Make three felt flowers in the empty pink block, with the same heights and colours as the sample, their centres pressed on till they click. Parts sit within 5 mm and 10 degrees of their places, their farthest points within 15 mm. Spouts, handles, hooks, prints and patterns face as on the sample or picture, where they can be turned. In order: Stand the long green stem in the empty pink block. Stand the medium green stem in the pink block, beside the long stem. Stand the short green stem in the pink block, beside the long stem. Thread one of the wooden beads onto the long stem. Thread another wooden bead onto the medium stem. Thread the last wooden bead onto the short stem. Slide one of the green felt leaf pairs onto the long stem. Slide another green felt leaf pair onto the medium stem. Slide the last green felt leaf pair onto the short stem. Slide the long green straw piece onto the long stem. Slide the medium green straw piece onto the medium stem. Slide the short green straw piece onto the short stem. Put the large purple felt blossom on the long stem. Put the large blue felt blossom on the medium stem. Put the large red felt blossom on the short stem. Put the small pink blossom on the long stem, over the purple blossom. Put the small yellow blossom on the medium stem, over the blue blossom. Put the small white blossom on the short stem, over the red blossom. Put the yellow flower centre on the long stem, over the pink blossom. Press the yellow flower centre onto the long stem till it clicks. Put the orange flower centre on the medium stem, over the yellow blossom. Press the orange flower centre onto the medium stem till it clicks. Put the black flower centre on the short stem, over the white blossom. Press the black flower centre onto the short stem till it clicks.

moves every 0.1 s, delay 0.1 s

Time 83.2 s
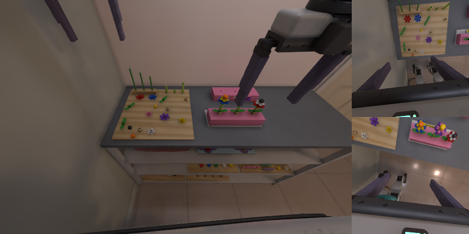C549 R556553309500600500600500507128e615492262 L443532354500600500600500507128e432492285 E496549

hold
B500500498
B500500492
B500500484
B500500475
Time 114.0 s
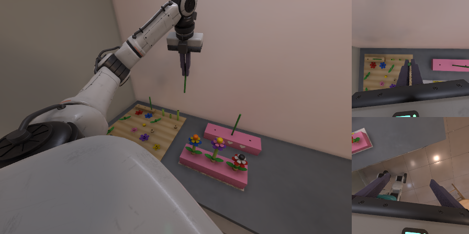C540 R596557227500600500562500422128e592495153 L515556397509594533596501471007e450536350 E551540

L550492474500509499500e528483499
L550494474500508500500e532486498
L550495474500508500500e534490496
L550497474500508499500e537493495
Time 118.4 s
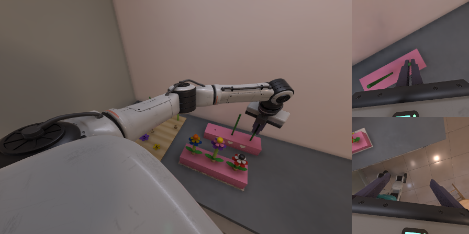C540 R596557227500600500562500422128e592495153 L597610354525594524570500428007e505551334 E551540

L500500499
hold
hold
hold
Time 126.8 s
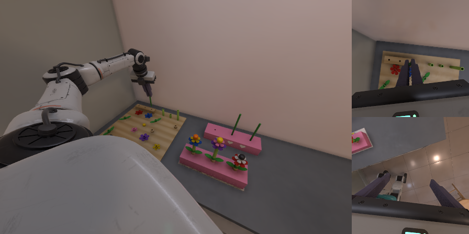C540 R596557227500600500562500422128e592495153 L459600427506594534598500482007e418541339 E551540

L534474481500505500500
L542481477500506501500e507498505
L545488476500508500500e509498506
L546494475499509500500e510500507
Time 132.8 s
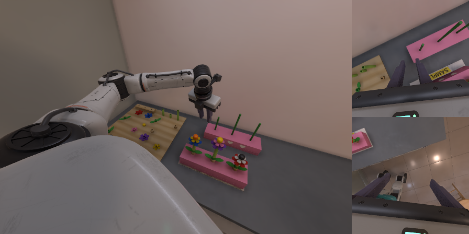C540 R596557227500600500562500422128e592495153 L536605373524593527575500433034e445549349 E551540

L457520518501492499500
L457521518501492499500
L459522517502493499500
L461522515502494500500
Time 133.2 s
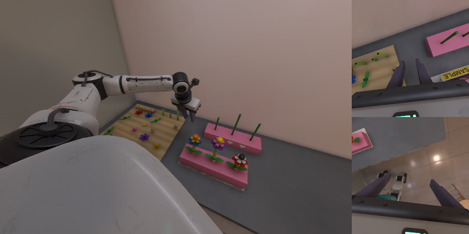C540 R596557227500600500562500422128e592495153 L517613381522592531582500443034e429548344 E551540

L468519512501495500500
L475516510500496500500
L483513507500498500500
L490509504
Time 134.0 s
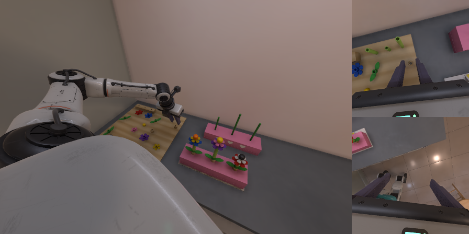C540 R596557227500600500562500422128e592495153 L500624387520592535586500450034e418544339 E551540

L500501500
L500507501
L500514502501500499500
L500518501
L500518500
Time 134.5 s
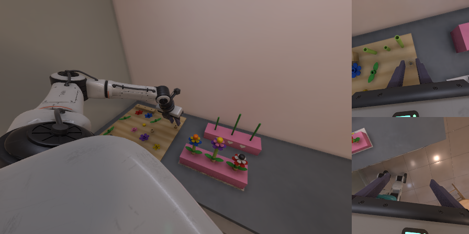C540 R596557227500600500562500422128e592495153 L500628388521591536586500450034e419545339 E551540

L501513500
L501508500
L499504500
L499502500
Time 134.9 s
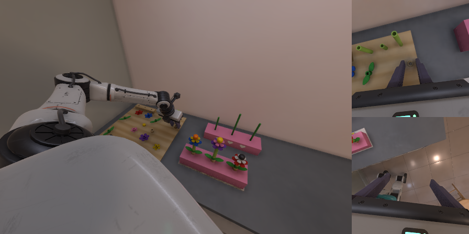C540 R596557227500600500562500422128e592495153 L501633388521591536586500450034e420546340 E551540

hold
L500500500500500500466
hold
hold
hold
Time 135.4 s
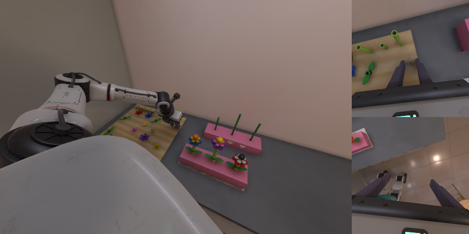C540 R596557227500600500562500422128e592495153 L500633388521591536586500450025e420547340 E551540

hold
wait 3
L501493500
L503484499
L512474496500501500500
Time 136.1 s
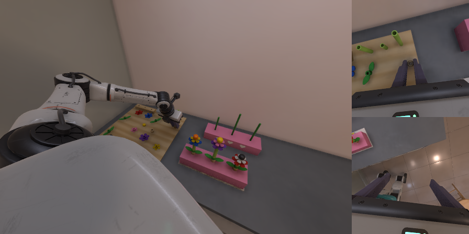C540 R596557227500600500562500422128e592495153 L501632388521591536586500450019e420546340 E551540

L524466493500503500500
L534464490500505501500e518500510
L540465488500506500500
L544466487500506500500
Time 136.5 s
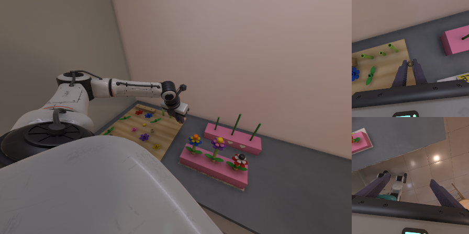C540 R596557227500600500562500422128e592495153 L510619385522591535584500446019e423546342 E551540

L545469486500506500500
L546470486500507500500
L546472486500508500500
L547473486500508500500
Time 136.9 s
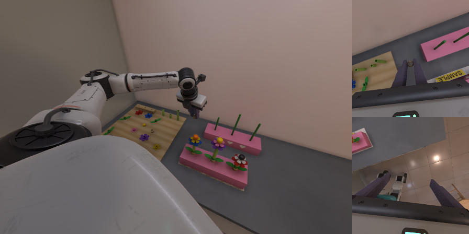C540 R596557227500600500562500422128e592495153 L529605379525591532579500438019e438548347 E551540

L548474485500507500500
L549474485500507499500e545494504
L548475485500507499500e545489502
L547476485500506500500e546491498
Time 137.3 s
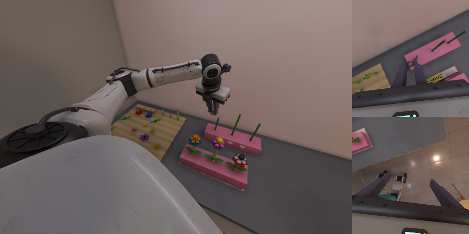C540 R596557227500600500563500422128e592495153 L550594372529591529571500430019e457547350 E551540

L546477486500505500500e547491495
L541481488501504499500
L533486490501503499500
L523490493500502499500
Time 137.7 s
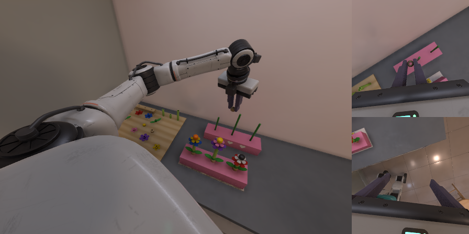C540 R596557227500600500562500422128e592495153 L570584366531591527565500424019e476543348 E551540

L514495496
L507499498
hold
hold
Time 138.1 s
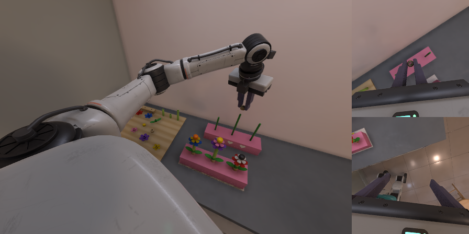C540 R596557227500600500562500422128e592495153 L577581364532591526564500423019e483541346 E551540

L499500500500501500500
hold
hold
L500506499
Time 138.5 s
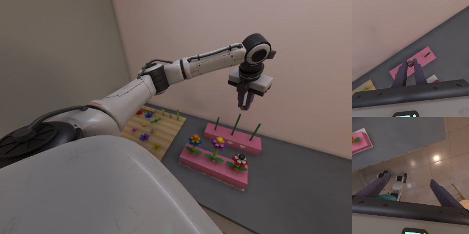C540 R596557227500600500562500422128e592495153 L577581364532591526563500423019e483541347 E551540

L499512499
L499515499
L500513500
L500511500
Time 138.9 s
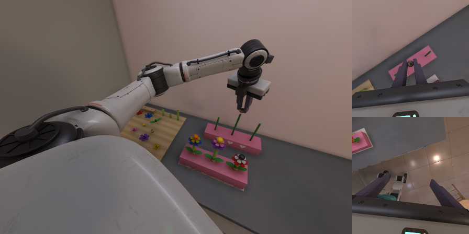C540 R596557227500600500562500422128e592495153 L576585364532591526563500423019e482543347 E551540

L500510500
L500513500
L500519500
L500527500
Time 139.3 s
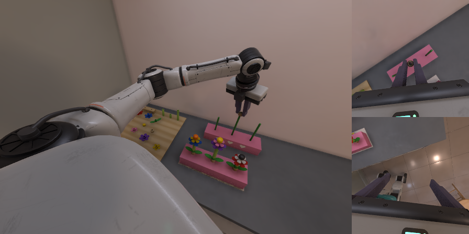C540 R596557227500600500562500422128e592495153 L577590364532591526563500423019e482546347 E551540

L501532500e496510500
L500535500
L500535500
L500536500
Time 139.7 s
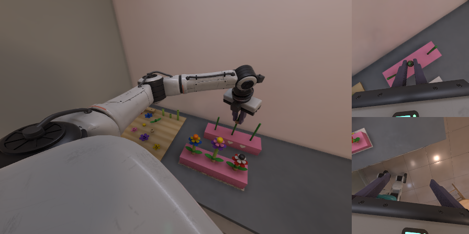C540 R596557227500600500562500422128e592495153 L577603364532591526563500423019e480551347 E551540

L500534500
L500529500
L500523500
L500516500
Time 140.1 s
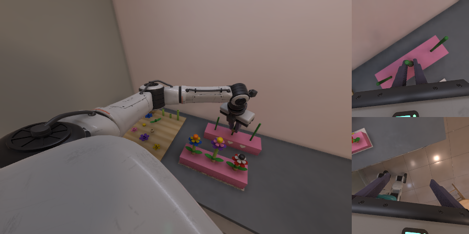C540 R596557227500600500562500422128e592495153 L577618364532591526563500423019e480557345 E551540

L500510500
L500504500
L500501500
hold
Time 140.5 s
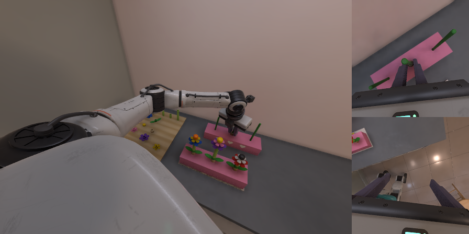C540 R596557227500600500562500422128e592495153 L577623364532591526563500423019e480559345 E551540

hold
L500500500500500500510
hold
hold
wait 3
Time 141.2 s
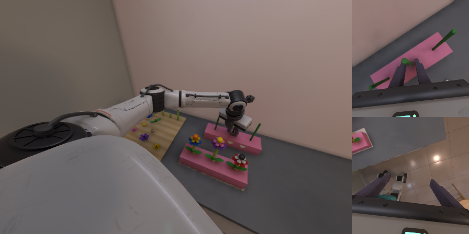C540 R596557227500600500562500422128e592495153 L577623364532591526563500423029e480559345 E551540

L498497498
L495493495
L491487492
L486482489
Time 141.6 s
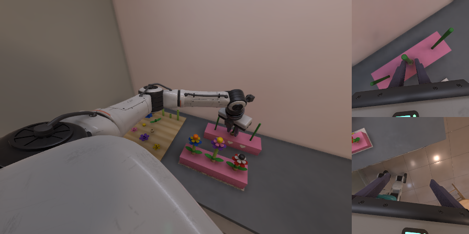C540 R596557227500600500562500422128e592495153 L575621362532591526563500423029e479559345 E551540

L478481491500498501505
L469483496500496501500
L461486502499494501500e467489507
L453490507499492501500
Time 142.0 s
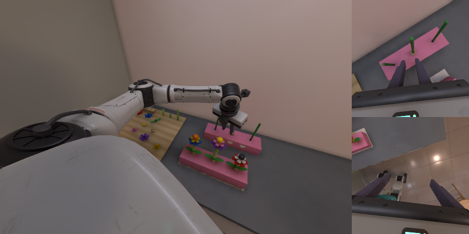C540 R596557227500600500562500422128e592495153 L564613360531591528566500425034e470556348 E551540

L449493509499490501500
L448496510499489501500
L447498511499488501500
L447500511499487501500
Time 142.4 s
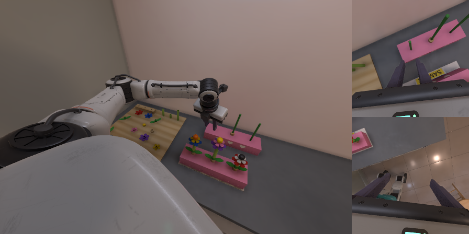C540 R596557227500600500562500422128e592495153 L542610364526592531577500436034e452553349 E551540

L447501511498486501500
L448502511498486501500
L448503511499486501500
L447504511499486501500
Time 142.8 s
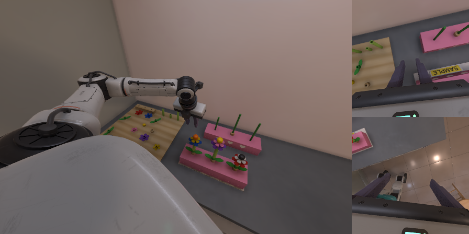C540 R596557227500600500562500422128e592495153 L519611368518592534589499453034e434549346 E551540

L447505511498486501500
L448506510498487501500
L448508510499487501500
L448510510499488501500
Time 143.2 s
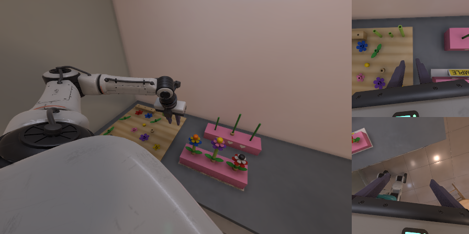C540 R596557227500600500562500422128e592495153 L496613373511593535596499472034e417542338 E551540

L449511510499489501500
L451513509499490501500
L457515508499492501500e483489483
L466515507499494500500e487493486
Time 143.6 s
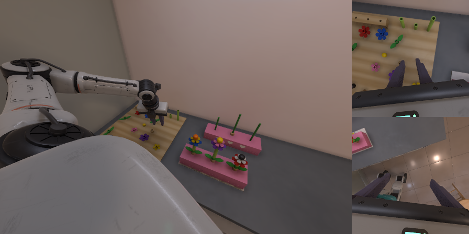C540 R596557227500600500562500422128e592495153 L474618377504594535599500488034e405534329 E551540

L477514505500496500500e493496492
L487513502
L495508501500499500500
L498504500
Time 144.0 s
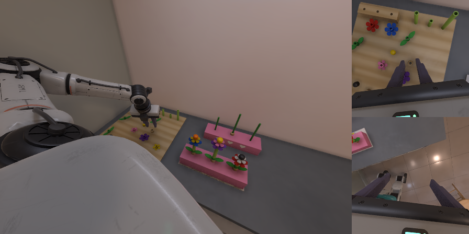C540 R596557227500600500562500422128e592495153 L466624379502594535600500493034e402532325 E551540

hold
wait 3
L501499500
hold
hold
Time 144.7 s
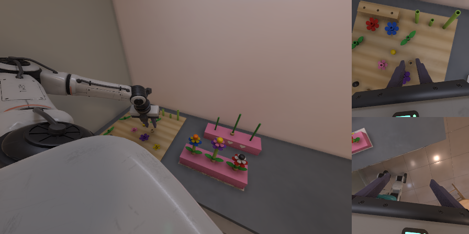C540 R596557227500600500562500422128e592495153 L465624379502594534600500494034e402532325 E551540

hold
L500507501
L500514501
L499518501
L499518500
